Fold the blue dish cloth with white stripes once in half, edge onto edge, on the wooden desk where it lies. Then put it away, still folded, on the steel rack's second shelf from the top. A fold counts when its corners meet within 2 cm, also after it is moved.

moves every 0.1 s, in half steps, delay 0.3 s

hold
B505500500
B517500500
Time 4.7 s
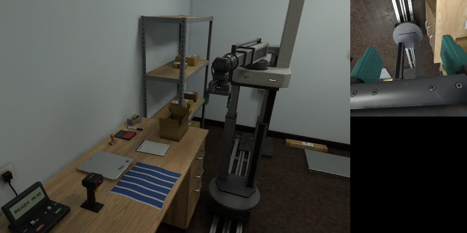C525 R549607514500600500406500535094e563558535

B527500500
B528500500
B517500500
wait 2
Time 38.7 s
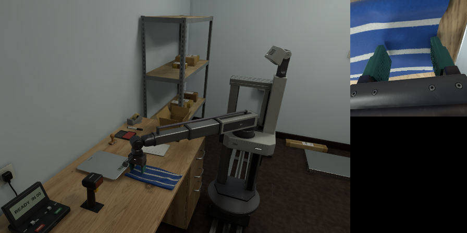C525 R445725536500600500407500537065e468677547

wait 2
R500502500
R500504500
R500506500
R500508500
R500508500
R500508500
R500506500
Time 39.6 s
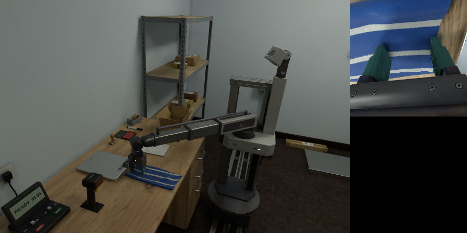C525 R445726536500600501407500537065e468678547

R500500500
hold
hold
hold
hold
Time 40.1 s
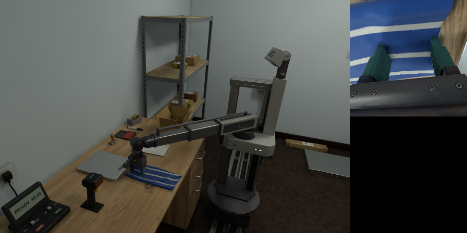C525 R445727536500600500407499537065e468678547

hold
hold
R500502500
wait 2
R500502500500500500490
R500502500500500500490
R500502500502500499490
hold
R500502500500500500490
R500502500499500498490
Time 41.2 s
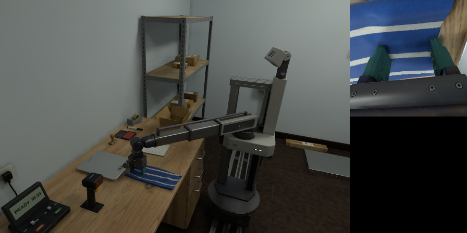C525 R445727536499600500407499537063e468679547

R500502500499500498490
R499502498500500500490
R499502498502500499490
R500502500502500499490
R500502500499500498490
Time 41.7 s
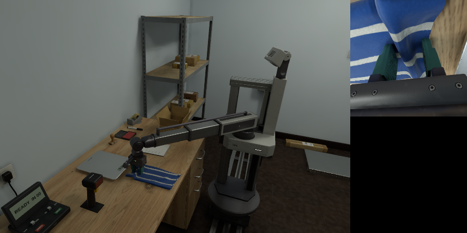C525 R445727537499600500407499537036e468679547

R502502499499500498490
R500502500500500500490
R502502499502500499491
R499502498500500497494
R499502498499500498495
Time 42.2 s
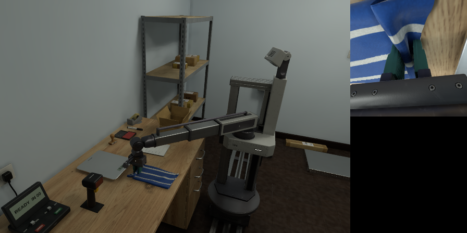C525 R445727537499600500407499537013e468679547

hold
hold
R499500498
R499492498e502490499
R500476500e502474499
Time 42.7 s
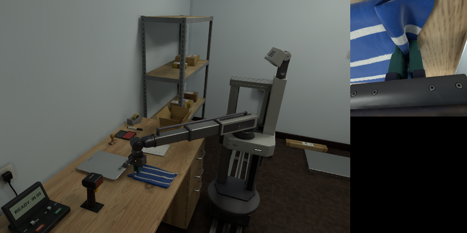C525 R445727537500600500407500537008e468679547

R500458500e502462499
R500444500e502454499
R500440500e502452499
R500440500e502454499
R500442500e502456499
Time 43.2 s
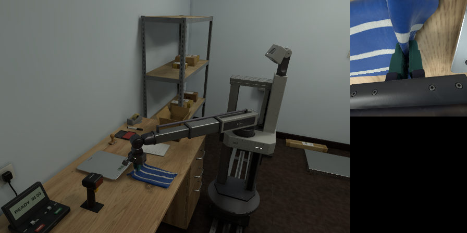C525 R445721536500600500407500537007e468674547

R500442500e502456499
R500448500e502454499
R500462500e502462499
R500480500
hold
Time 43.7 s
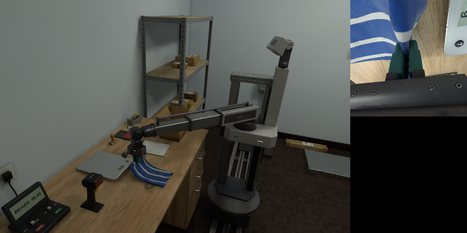C525 R445709536500600500407500537007e468661547

R500502500
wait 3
R500496500
R500488500e502488499
R500478500e502480499
R500472500e502472499
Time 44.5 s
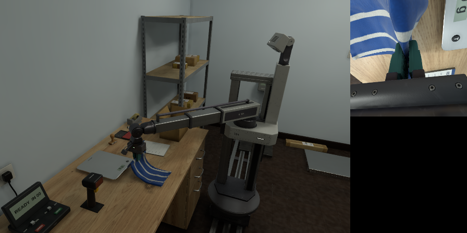C525 R445705536500600500407500537007e468656547

R500464500e502464499
R500456500e502458499
R500450500e502454499
R500444500e502454499
R500440500e502454499
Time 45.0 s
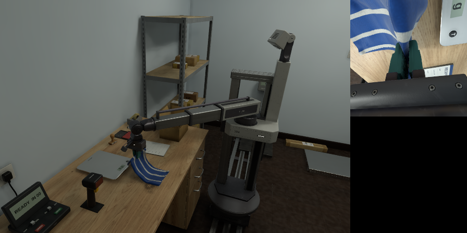C525 R445699536500600500407500537007e468650547

R500442500e502454499
R500442500e502454499
R500440500e502456499
R500442500e502456499
R500442500e502456499
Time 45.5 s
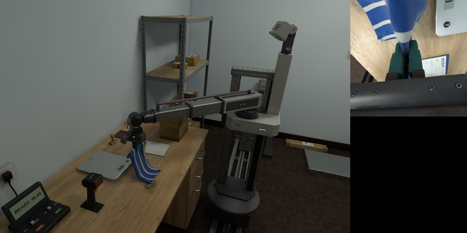C525 R445687536500600500407500537007e468638547

R500442500e502454499
R500442500e500454500
R500442500e500456500
R500440500e500456500
R500440500e502456499
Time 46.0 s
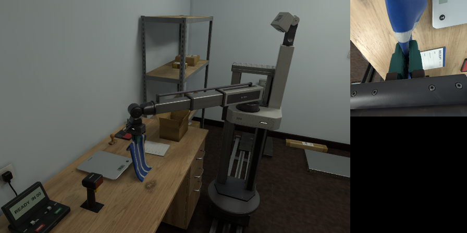C525 R445673536500600500407500537007e468623547

R500440500e502454499
R500440500e502454499
R500440500e500456500
R500440500e500456500
R500440500e500454500
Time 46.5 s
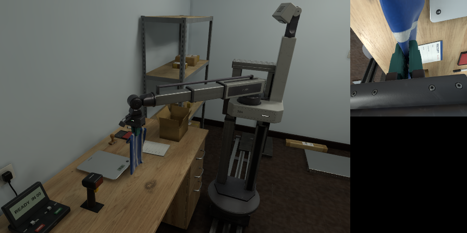C525 R445660536500600500407500537007e468610547

R500442500e500454500
R500440500e502454499
R500442500e502454499
R500442500e500456500
R500442500e500456500
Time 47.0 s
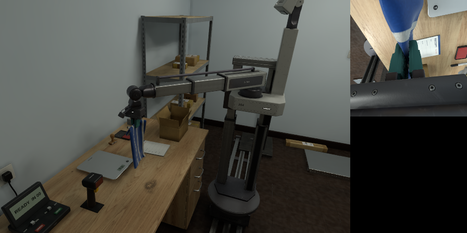C525 R445648536500600500407500537007e468598547

R500442500e500456500
R500440500e500454500
R500442500e500454500
R500446500e500456500
R500452500e500456500
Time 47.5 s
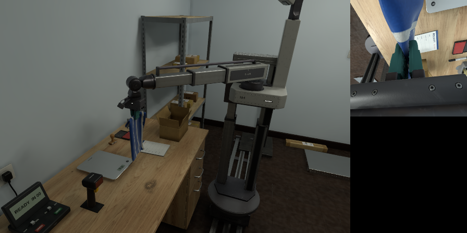C525 R445635536500600500407500537007e468585547

R500460500e500460500
R500472500e500472500
R500484500e500484500
R500492500e500492500
hold
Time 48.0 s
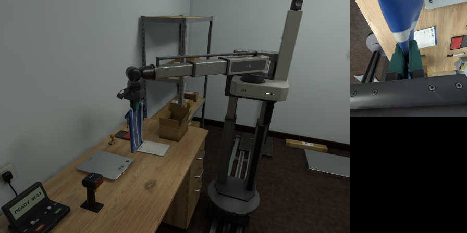C525 R445624536500600500407500537007e468575547

hold
hold
R520500512
R541500526
R568500540
